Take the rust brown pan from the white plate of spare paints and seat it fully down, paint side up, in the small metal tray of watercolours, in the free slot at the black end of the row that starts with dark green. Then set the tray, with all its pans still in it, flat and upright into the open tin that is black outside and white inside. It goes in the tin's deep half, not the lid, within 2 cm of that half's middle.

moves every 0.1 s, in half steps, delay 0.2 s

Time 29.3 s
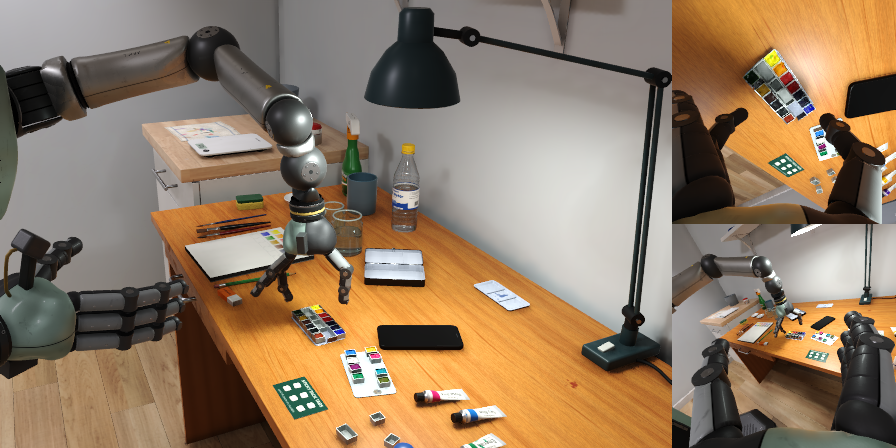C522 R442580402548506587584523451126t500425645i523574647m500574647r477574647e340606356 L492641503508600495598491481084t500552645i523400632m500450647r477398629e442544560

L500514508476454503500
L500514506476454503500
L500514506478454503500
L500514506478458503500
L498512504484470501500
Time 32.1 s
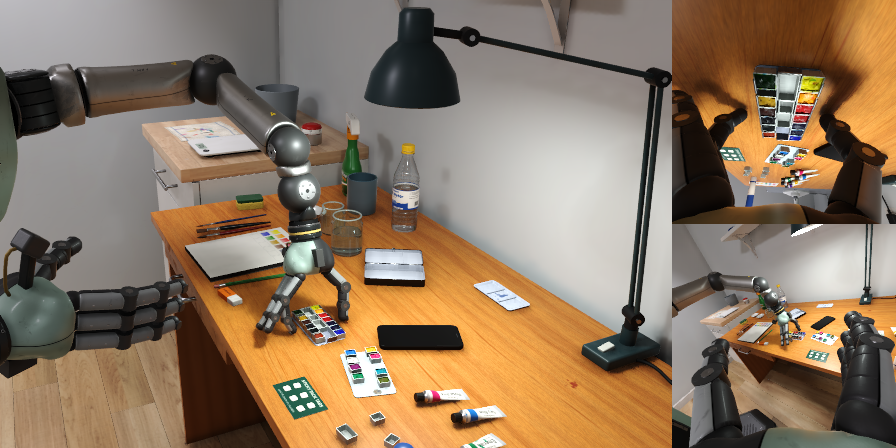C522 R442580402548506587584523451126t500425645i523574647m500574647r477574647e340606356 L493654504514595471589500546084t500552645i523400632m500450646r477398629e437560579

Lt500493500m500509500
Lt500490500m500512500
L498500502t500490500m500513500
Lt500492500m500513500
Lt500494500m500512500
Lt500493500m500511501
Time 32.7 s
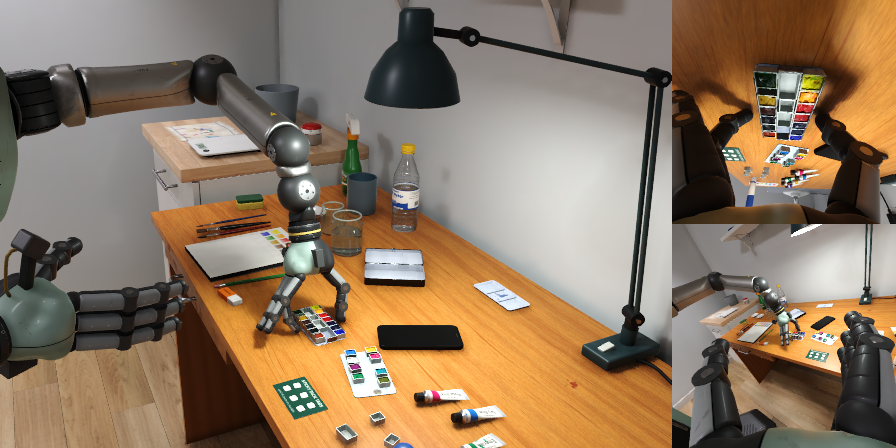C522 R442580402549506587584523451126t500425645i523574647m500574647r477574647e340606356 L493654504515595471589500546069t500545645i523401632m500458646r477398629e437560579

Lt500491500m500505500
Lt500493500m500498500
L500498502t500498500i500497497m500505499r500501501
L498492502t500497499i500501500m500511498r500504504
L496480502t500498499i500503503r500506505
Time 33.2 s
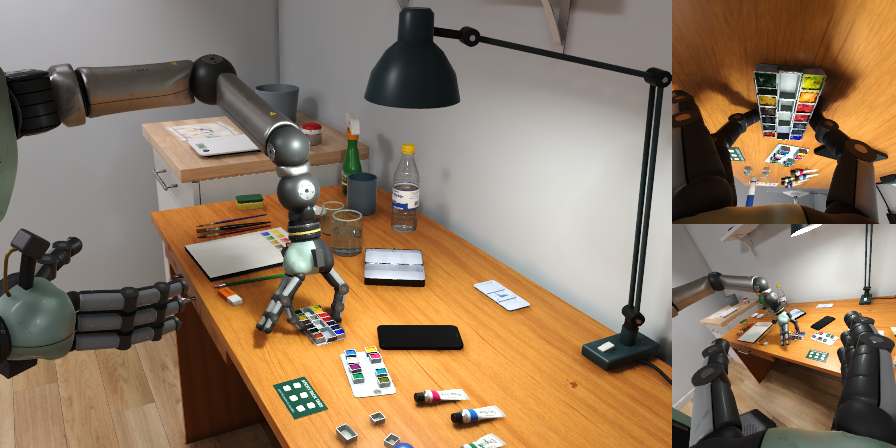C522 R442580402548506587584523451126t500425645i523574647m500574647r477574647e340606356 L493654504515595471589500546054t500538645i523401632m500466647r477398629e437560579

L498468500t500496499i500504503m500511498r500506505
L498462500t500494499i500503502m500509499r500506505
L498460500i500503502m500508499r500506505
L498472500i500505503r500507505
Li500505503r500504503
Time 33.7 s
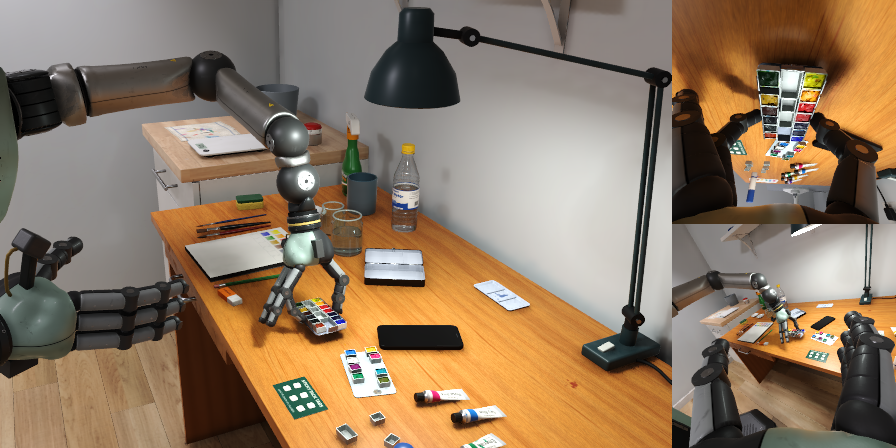C522 R442580402548506587584523451126t500425645i523574647m500574647r477574647e340606356 L492649504515595471589500546053t500539645i523406637m500468646r477404635e437558580

hold
Li500505503r500501501
Li500505503r500500499
L498496502
L504488510
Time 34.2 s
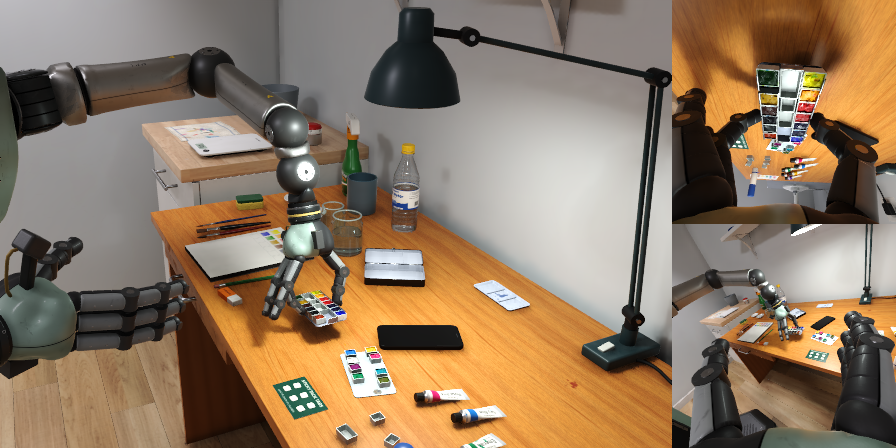C522 R442580402548506587584523451126t500425645i523574647m500574647r477574647e340606356 L492646504515595471589500546053t500539645i523412640m500468646r477409639e436556580

L513478517500496500500
L523468531500484500500
L532462543500472502500
L538460550500466502500
L541464552502466502500
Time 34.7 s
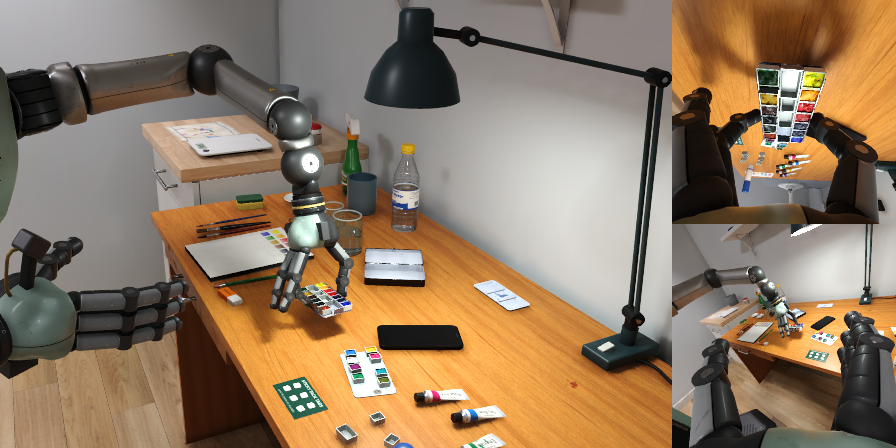C522 R442580402548506587584523451126t500425645i523574647m500574647r477574647e340606356 L495643506516595472588500548053t500539645i523416642m500468646r477413641e436555582

L541472552502466502500e502484494
L543476552500464502500
L543480554500466502500
L545486556502464502500
L545492554502464502500
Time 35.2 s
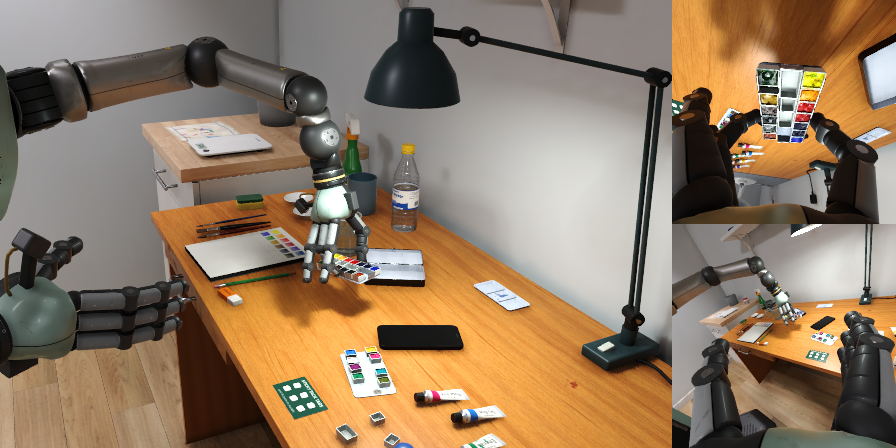C522 R442580402549506587584523451126t500425645i523574647m500574647r477574647e340606356 L507633522522595479566501575053t500539645i523416642m500468646r477413642e434551583

L545496554502466500500
L545500558502466500500
L543506556500466502500
L543514554500466502500
L542520550502466502500
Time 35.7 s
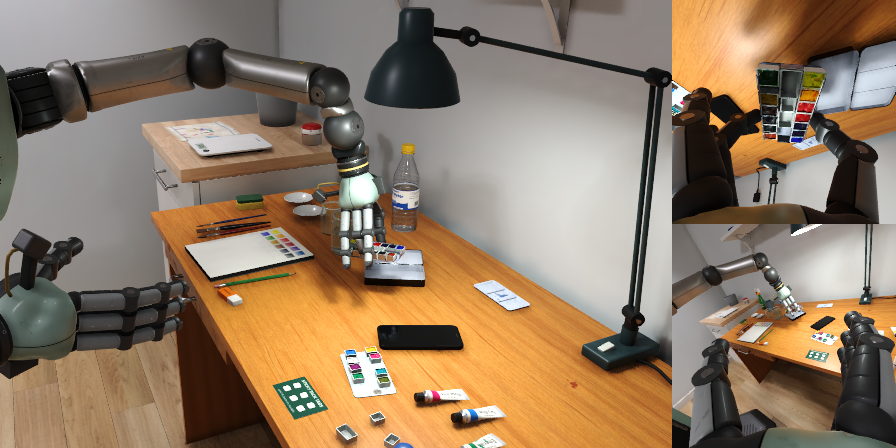C522 R442580402549506587584523451126t500425645i523574647m500574647r477574647e340606356 L520632537526596488537501593053t500539645i523416642m500468646r477413642e436552580

L536522544502470500500
L528526537502476500500
L519522527500486500500
L513516517
L504506510
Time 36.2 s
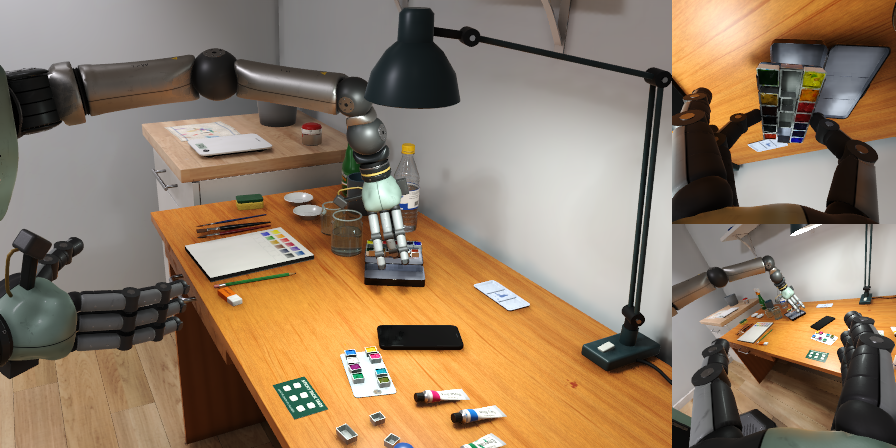C522 R442580402549506587584523451126t500425645i523574647m500574647r477574647e340606356 L531638550527596497509501600053t500539645i523416642m500468646r477413642e441556570

hold
L496496500502500498500
hold
hold
hold
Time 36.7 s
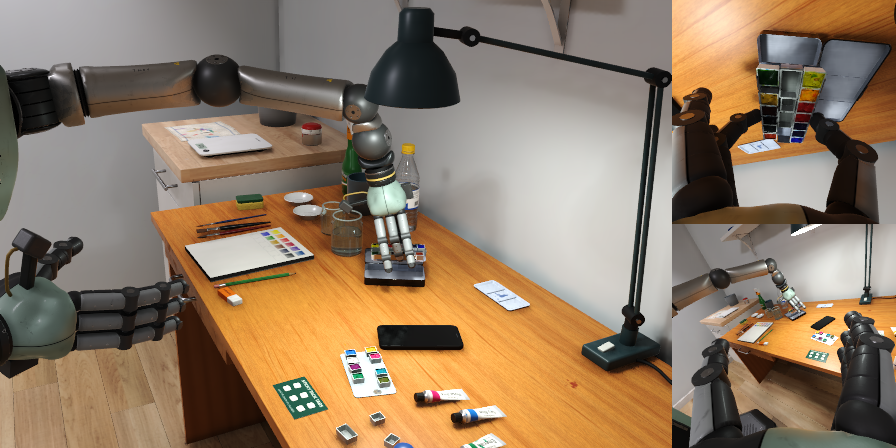C522 R442580402548506587584523451126t500425645i523574647m500574647r477574647e340606356 L533640553527596497507501600053t500539645i523416643m500468646r477413642e442558568

L496506500
L492516498500500502500
L490526498500498504500
L492532498500498504500
L492528498500500504500
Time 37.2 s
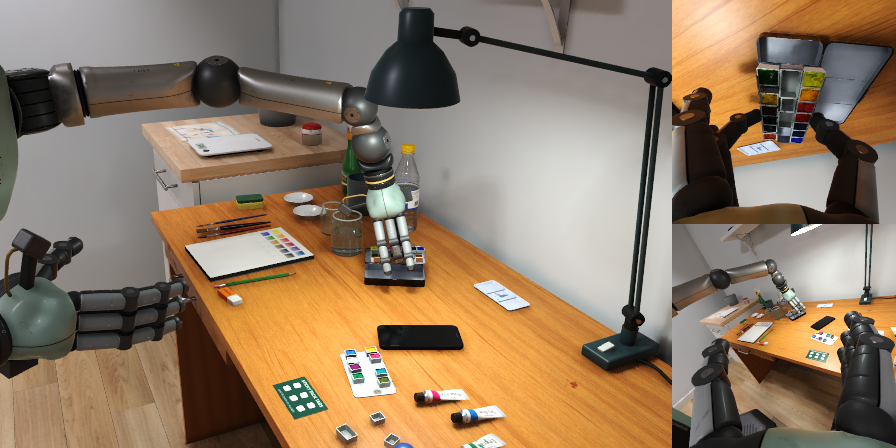C522 R442580402548506587584523451126t500425645i523574647m500574647r477574647e340606356 L533642553527596498507501600053t500539645i523416643m500468646r477413642e442559568

L494520500
L496514502
L496510502
L496504500
hold
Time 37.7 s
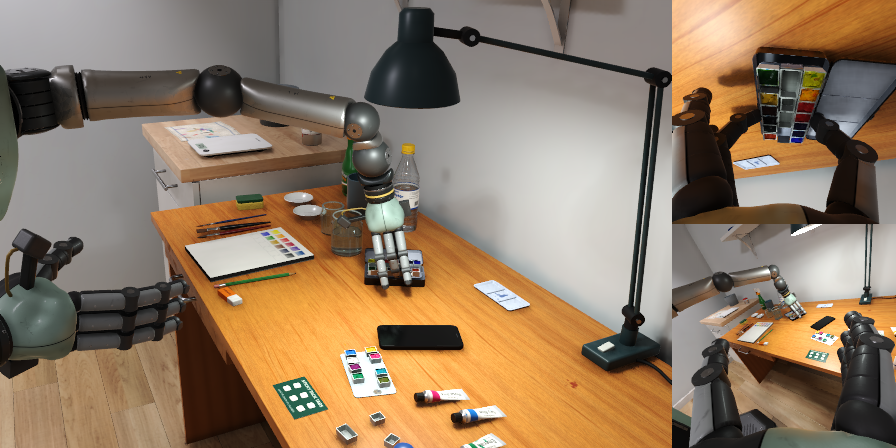C522 R442580402548506587584523451126t500425645i523574647m500574647r477574647e340606356 L532650553524597498506501600053t500539645i523416643m500468646r477413642e443563565

hold
Lt500497500m500504500r500498498
Lt500499500m500500501r500499500
Lt500501500m500499500
hold
Lt500501500m500498500
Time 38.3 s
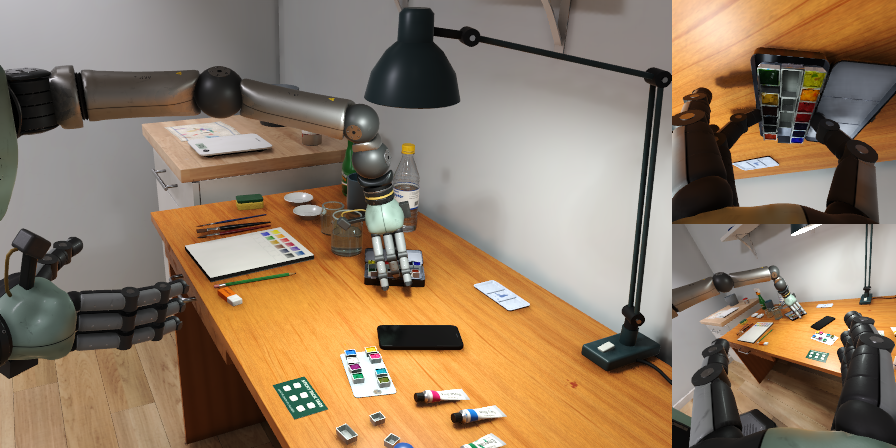C522 R442580402548506587584523451126t500425645i523574647m500574647r477574647e340606356 L532650553524597498506501600054t500540645i523416643m500468646r477415642e443563565

Lt500501500i500499499m500497500
Lt500504500i500498499m500492500r500499499
Lt500508500i500490494m500484500r500492494
Lt500510500i500487491m500479500r500489492
Lt500510500i500488492m500477500r500488491
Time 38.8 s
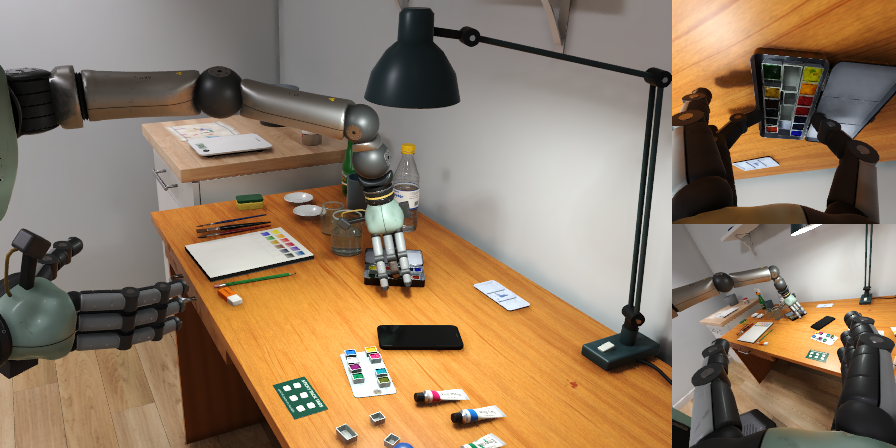C522 R442580402548506587584523451126t500425645i523574647m500574647r477574647e340606356 L532650553524597498506501600057t500542645i523416642m500467646r477413641e443563565

Lt500506500i500490492m500481499r500491493
Lt500502500m500487499
L498496500m500493499r500497497
L498494500i500498498m500498500
L498488500m500501500r500499499
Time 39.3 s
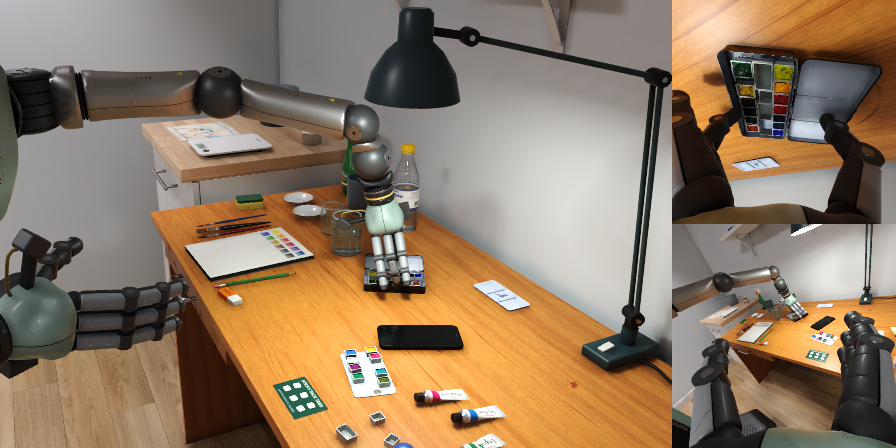C522 R442580402548506587584523451126t500425645i523574647m500574647r477574647e340606356 L532650553524597498506501600092t500552645i523400631m500442646r477399631e443563565

L496482500m500508501r500496497
L492464500m500509501
L484442501m500508501r500498498e493464518
L468428500e484452539
L446418497
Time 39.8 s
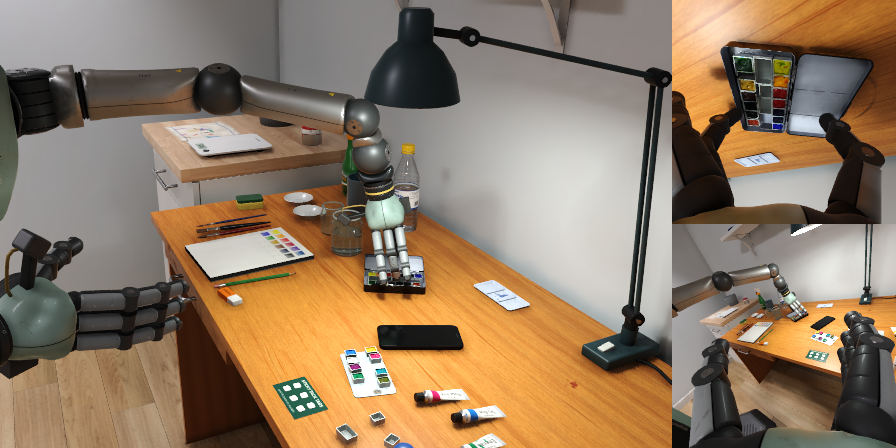C522 R442580402548506587584523451126t500425645i523574647m500574647r477574647e340606356 L532646552524597498506500600088t500551645i523398629m500445646r477398630e442561566

L442428497
L454456500
L474480499
L490492498
hold
